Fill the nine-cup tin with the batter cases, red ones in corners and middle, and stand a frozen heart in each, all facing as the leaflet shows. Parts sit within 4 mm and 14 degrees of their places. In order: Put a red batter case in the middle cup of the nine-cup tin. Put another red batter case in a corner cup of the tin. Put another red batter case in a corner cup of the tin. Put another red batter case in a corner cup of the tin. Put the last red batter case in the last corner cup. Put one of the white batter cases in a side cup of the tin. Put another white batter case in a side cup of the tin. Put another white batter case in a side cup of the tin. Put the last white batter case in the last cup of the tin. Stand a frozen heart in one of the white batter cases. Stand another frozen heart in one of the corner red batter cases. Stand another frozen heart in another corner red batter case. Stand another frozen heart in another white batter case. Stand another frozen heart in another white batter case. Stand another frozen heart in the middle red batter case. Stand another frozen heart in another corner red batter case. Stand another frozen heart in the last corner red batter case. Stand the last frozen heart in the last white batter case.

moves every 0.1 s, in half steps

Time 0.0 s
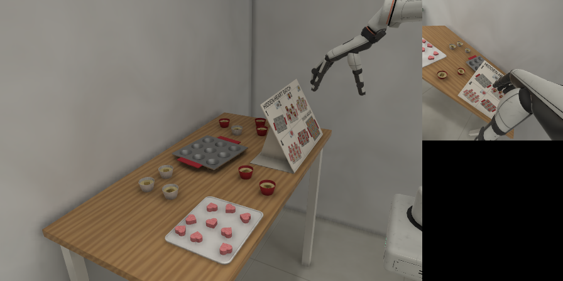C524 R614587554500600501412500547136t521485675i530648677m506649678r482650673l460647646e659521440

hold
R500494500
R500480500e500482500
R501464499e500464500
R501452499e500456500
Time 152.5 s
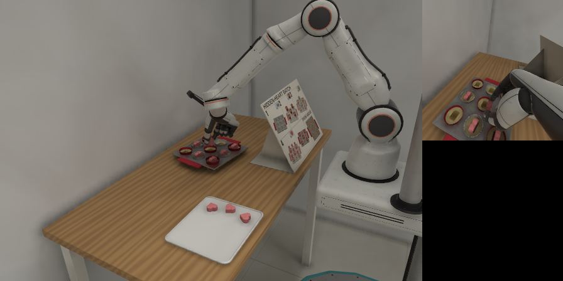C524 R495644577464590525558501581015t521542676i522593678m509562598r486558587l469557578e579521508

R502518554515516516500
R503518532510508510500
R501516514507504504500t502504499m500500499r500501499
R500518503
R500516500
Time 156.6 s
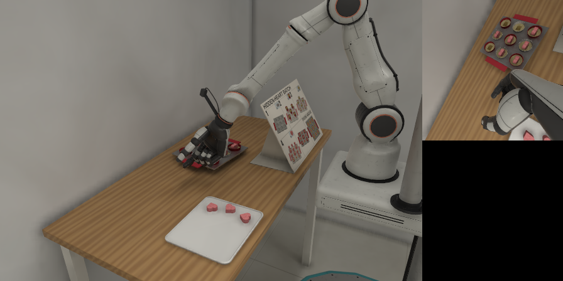C524 R472638517424553461512570571036t521527677i521606678m509562605r486557594l470555584e593512501

R498498476497498506500
R499498480499498504500
R499498480499498504500
R501498482499498507500
R501498484
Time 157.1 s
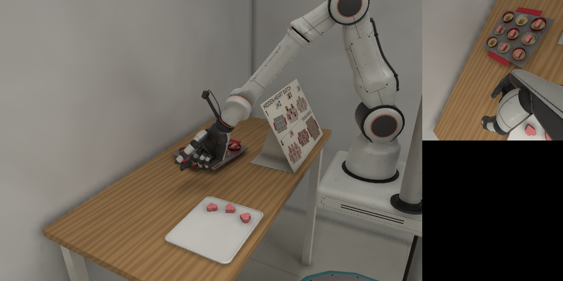C524 R471638512422548459507571570036t521527677i521606678m509562605r486557594l470555584e594512500

R499498483499498504500
R498498482499498504500
R499498480497500506500
R501496482499500507500
R501498482502500507500
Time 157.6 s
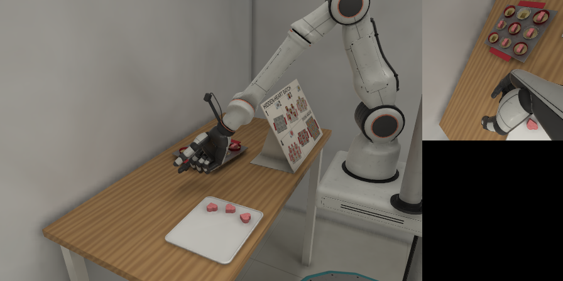C524 R470637507420543458503572569036t521527677i521606678m509562605r486557594l470555584e593512499

R505502474505502507500
R507506469506504508500
R510506466507506510500
R514510467509506508500
R523516469513508507500
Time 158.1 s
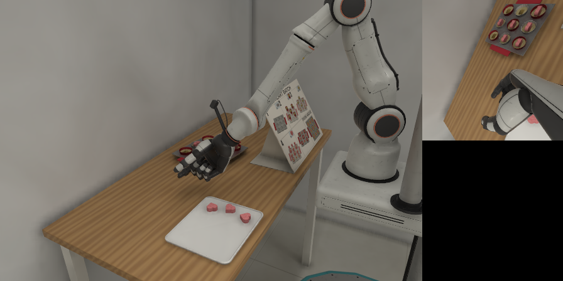C524 R472639499416540463500568573036t521527677i521606678m509562605r486557594l470555584e592513495

R532522472517510505500
R544528476521512501500
R553532481525514493500
R562534484529516489500
R570534483532516486500
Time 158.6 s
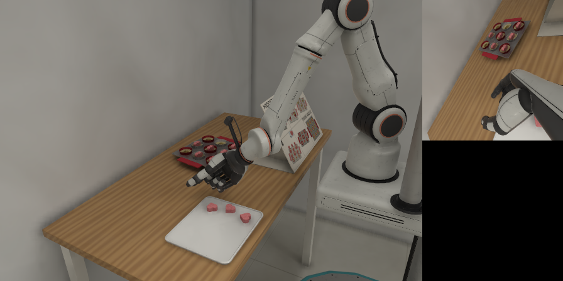C524 R484647494414549482511550586036t521527677i521606678m509562605r486557594l470555584e589515486

R579530480532516483500
R581524477533516479500
R582518470530514476500
R582512459527514476500
R579506448525514476500
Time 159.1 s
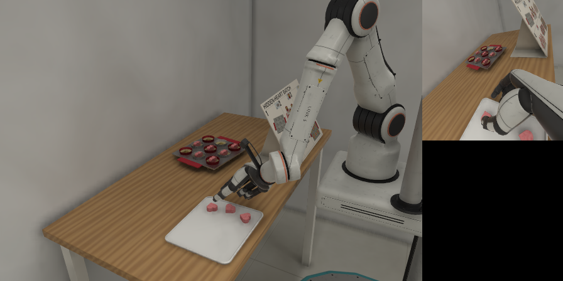C524 R507654488426566511530518594036t521527677i521606678m509562605r486557594l470555584e589518472

R574500435519512477500
R564496431512510478500
R553496434506510481500
R535496448504506487500
R521498465501504493500
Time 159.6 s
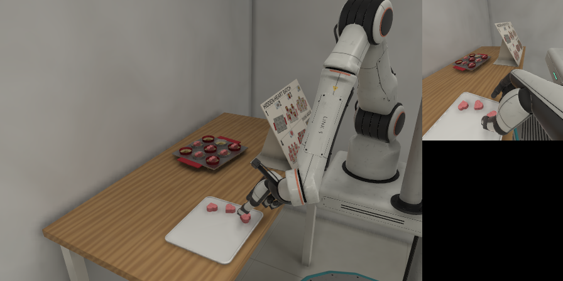C524 R524654473440576525540501592036t521527677i521606678m509562605r486557594l470555584e592520461

R509498481
R501498493497500500500
hold
hold
hold
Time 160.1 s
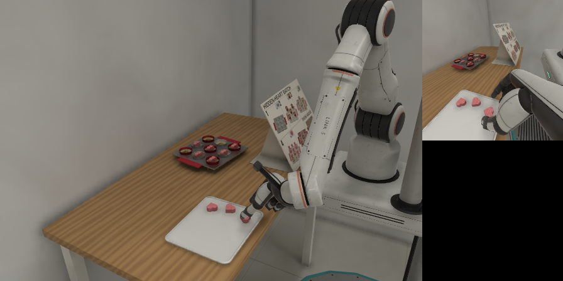C524 R526654469442578526540500591036t521527677i521606678m509562605r486557594l470555584e593520460

hold
R499498501
R497500500
R499500501
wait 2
R501502501t500502500
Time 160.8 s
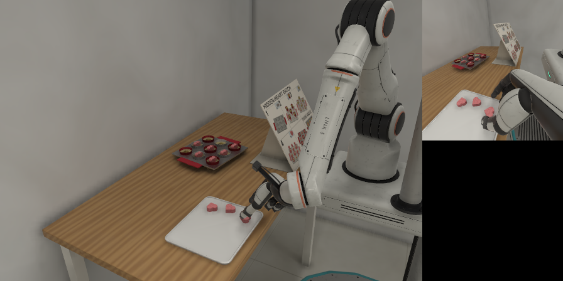C524 R526654469442578526540500591036t521527677i521606678m509562605r486557594l470555584e592520460

R501516501500502500500t500507500i500495500
R500530500
R500536500t500506500i500495500
R501532501t500505500i500495500
R501520501t500505500i500495500
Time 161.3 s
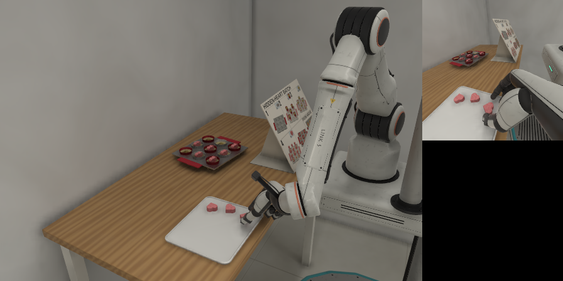C524 R526661469443577527541499591024t521535677i522600678m509562605r486557594l470555584e588525455

R503510500t500505500i500495500
Rt500505500i500495500
Rt500506500i500495500
R500500503t499506500i499494500
Rt500503499i500497499
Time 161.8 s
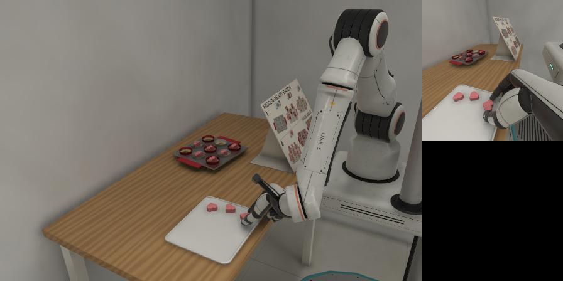C524 R526663469443578526541500591016t522541678i521595679m509562605r486557594l470555584e587526455

Rt499504498i500496498m500500497r500501497l500501498
Rm500500496r500500496l501500496
Rm500500495r500500496l501501496
Rm500500496r500501496l500501497
R501492501
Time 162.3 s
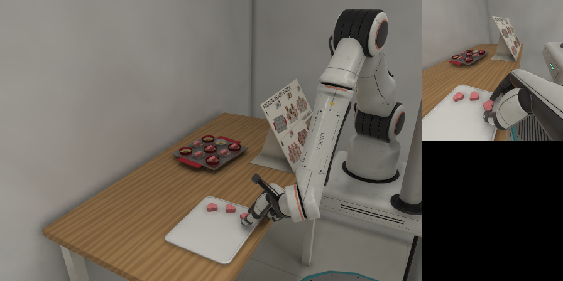C524 R526663469443578526541500591016t522541677i521594678m509562600r486558589l470557580e587526455

R500478503m500500498r500501498l500500498
R485466516504492498500
R459462538513480495500
R437464556518470492500
R422470564521464492500
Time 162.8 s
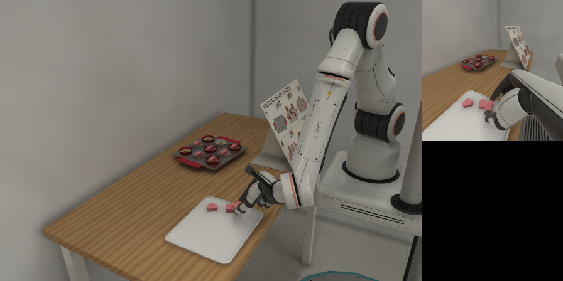C524 R518655476442578524528491596016t521541677i521594678m509562598r486558587l469557578e588522461

R413476564524460492500
R414480560525458493500
R414480557525458493500
R416482556525458493500
R417482554525456493500
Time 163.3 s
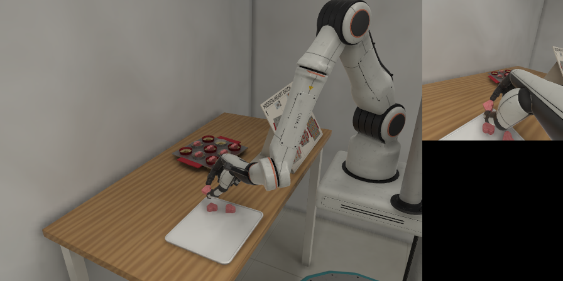C524 R496650490441579519492471595016t521541677i521594678m509562598r486558587l469557578e582521472

R421484550525456493500
R424484550527456492500
R428486548527458492500
R431488551528458493500
R435488552529456492500
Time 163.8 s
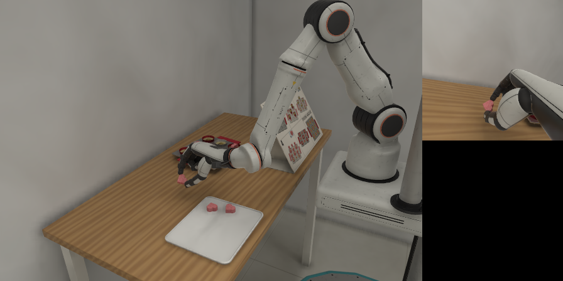C524 R472646505443581515449451571016t521541677i521594678m509562598r486558587l469557578e577522485

R443488556529456492500
R450488560531458493500
R460490561532460492500
R464490565534460493500
R473492570535460492500
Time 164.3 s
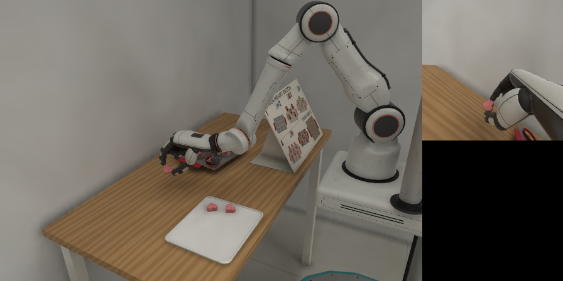C524 R458644521445581518424442528016t521541677i521594678m509562598r486558587l469557578e574523500

R482494576536462490500
R492494580536464490500
R499494584536464490500
R506496585538464489500
R512498590541466489500
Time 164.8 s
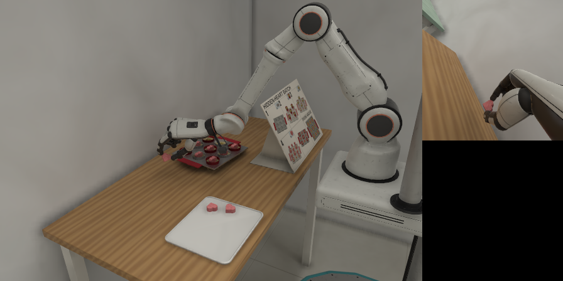C524 R455643543446579529416450479016t521541677i521594678m509562598r486558587l469557578e575525514

R518502590539468487500
R523504587539468487500t501504499m500500499
R529504587539468487500
R534504584538468486500
R537506581538468483500
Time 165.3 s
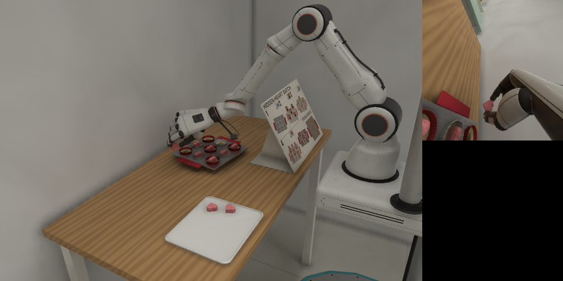C524 R461644568444572541425476439015t521541676i521594678m509562597r486558587l469557578e579527526

R541510571535470483500
R535510554526476486500
R524508533515484490500
R512510517510492493500
R506516503
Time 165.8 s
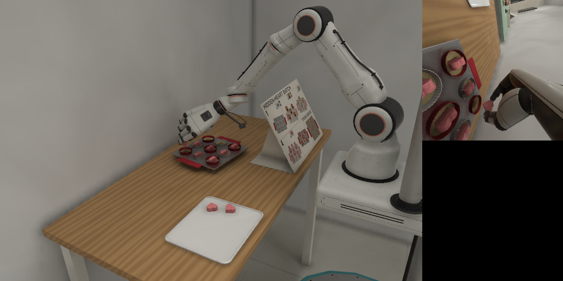C524 R468647581443568545438500422015t522541676i521594678m509562597r486558587l469557578e581528532

R501516499
R501514499
R501510499
R501506499
hold
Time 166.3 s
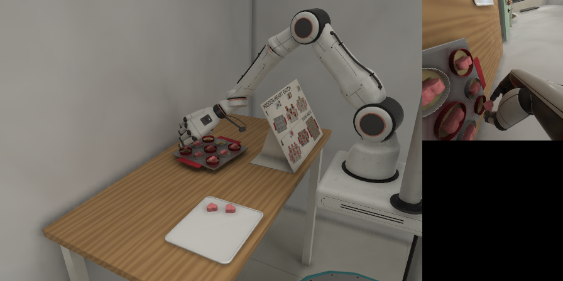C524 R468651581443568546437500422015t522541676i521594678m509562597r486558587l469557578e579530533

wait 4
R504498498
hold
hold
R501498499
hold
hold
R503506500
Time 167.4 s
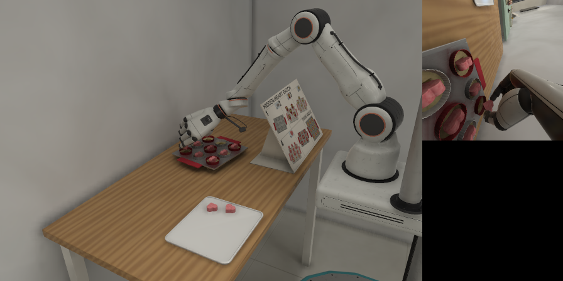C524 R468651581443568546437500422015t522541676i521594678m509562597r486558587l469557578e579530533

R503514500500502500500
R503518500
R503512500
R503504500
hold
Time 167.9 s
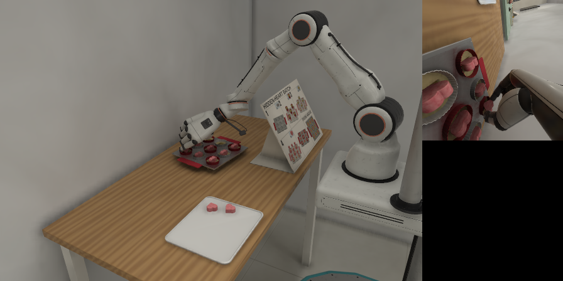C524 R469654581444568546437500423015t522541676i521594678m509562597r486558587l469557578e578532534

hold
R501500499t500502500i500498500
Rt501500500i500499500
Rt500499500i500501500
Rt500498500i500502500
Rt500498500i500503500
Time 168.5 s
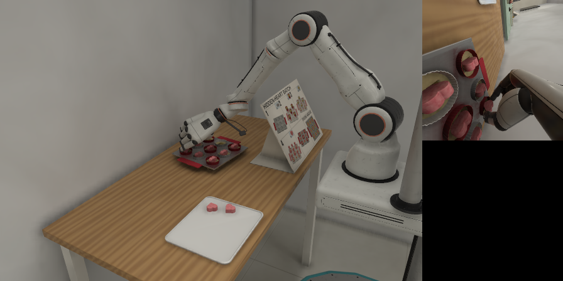C524 R469655581444568546437500423017t522540677i521596678m509562597r486558587l469557578e578532534

R503496500t500497500i500503500
R501484499t500490500i500508500m500500503r500500503l500500502
R503470494500496500500t500489500i500509500m500499505r500498504l501498504
R507464469499482499500t500491500i500506500m499500507r500498504l501499505
R513468441496466496500r500500503l500500502
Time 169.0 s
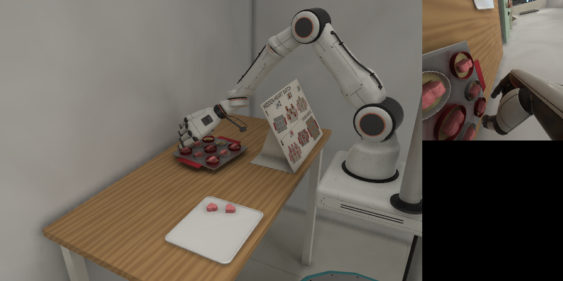C524 R469650578441569543441500419034t521528677i521606678m509561602r486557591l470555582e580529532

R521482421497454494500m500501503r500500503l500500502
R526492410495448493500l500500502
R529500404495446493500m500500501
R530502405497448494500
R533506403497448494500
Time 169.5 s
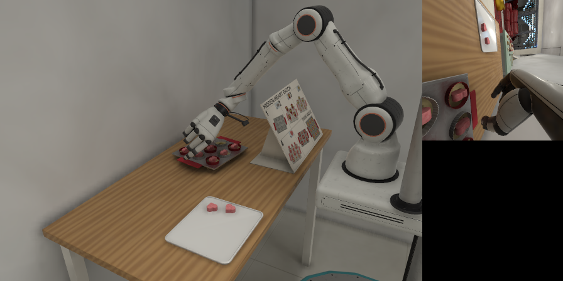C524 R475648552432572512484501401036t522527677i521606678m509562605r486557593l469555584e580528530

R537506401497450494500
R540506398498452496500
R544506396499452499500
R549508398499452499500
R553508399497454500500
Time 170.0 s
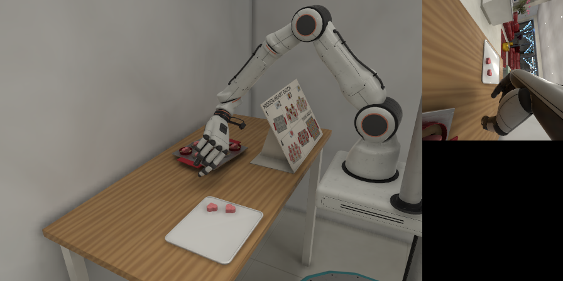C524 R487650523435574481529501404036t522527677i521606678m509562605r486557593l469555585e578527525

R557508400496460504500
R563510400495464506500
R569510403493466507500
R570512410492470509500
R568512424490478507500
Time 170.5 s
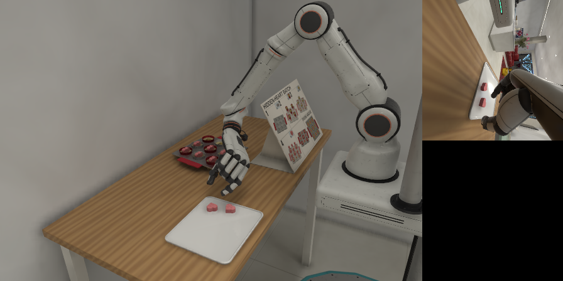C524 R504653495441569458558501419036t522527677i521606678m509562605r486557593l469555585e578524518

R559510440490484507500
R545508460492490506500
R529506478493494505500
R515502490
hold
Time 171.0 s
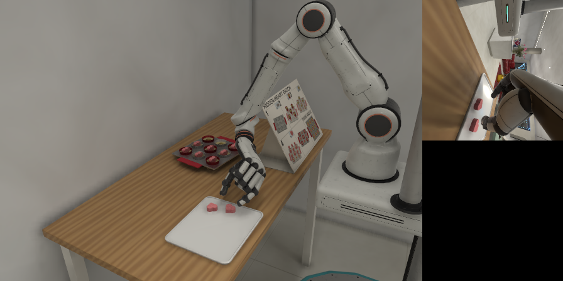C524 R514654485441563450564500424036t522527677i521606678m509562605r486557593l469555585e579523516

hold
hold
R504518498t500506500i500495500
R507534498
R506538500t500505500i500495500
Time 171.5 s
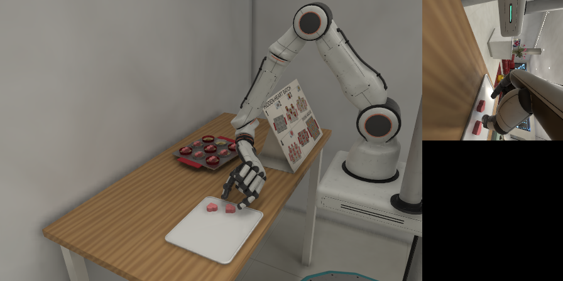C524 R514657484441563450565500424032t522530677i522604678m509562605r486557593l469555585e576525517

R504532501t500505500i500495500
R501522501
R500510500501502501500t500504500i500495500
R503502500t500504500i500495500
Rt501504500i500495500
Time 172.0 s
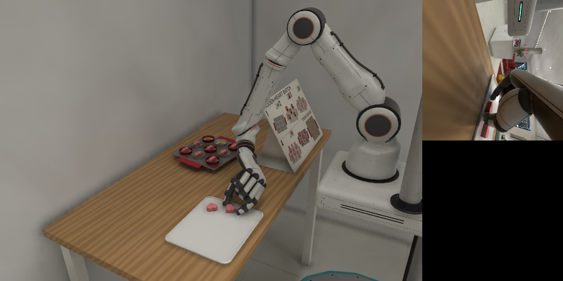C524 R514664484440563450564500423022t521537677i522597678m509562605r486557593l469555585e573528519

Rt501505500i500495500
Rt501505500i500495500
Rt501505500i500494500
Rt501502499i500497499
R500498500t501504499i500495499m500500498r499501498l501500498
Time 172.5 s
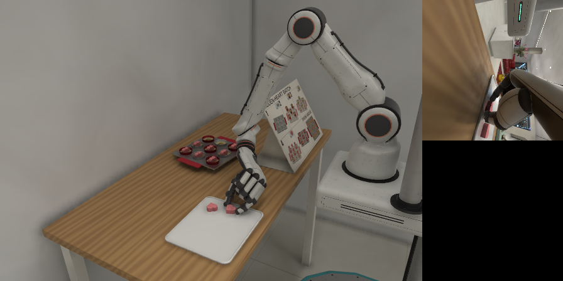C524 R514664484440563450564500423016t521540677i522593678m509562605r486557593l469555584e573528519

R500486500m500500496r500500496l501501496
R497472500499504499500t500506499i500495499m500500495r500500496
R479464499494520495500m500500495r500501496l500501497
R456464500490536493500
R439470507486546492500
